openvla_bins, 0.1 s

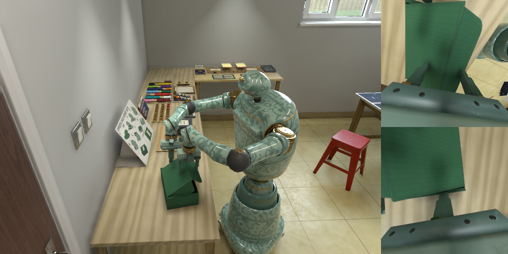R -109 191 1424, -2 98 20, -95 5 -31, 0. L -12 216 1301, -3 86 50, 97 -9 21, 75. Base. Camera 990, 0 -86 -50

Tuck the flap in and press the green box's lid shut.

128 132 129 126 116 123 0 128 128 128 128 129 127 174 128 128 128
